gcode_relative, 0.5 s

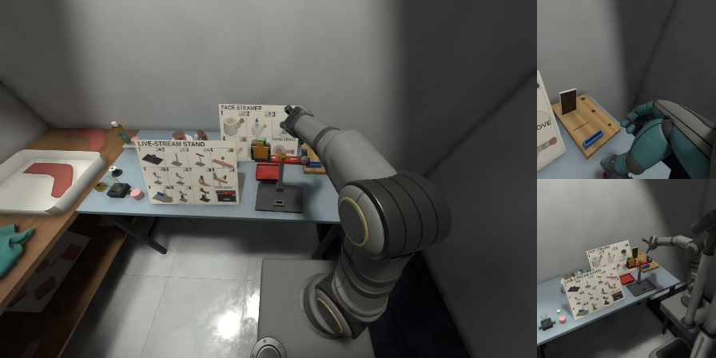R 539 31 1114, 44 15 -88, 30 -95 -1, 44, tips 12 11 105, 20 68 105, 6 67 105. Base. Head 2 52. Camera 15 162 1543, 62 2 -78, 4 -100 0

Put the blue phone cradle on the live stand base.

G91 G1 X52.0 Y-26.4 Z-30.8 A-0.4 B0.4 C19.8 S44.5
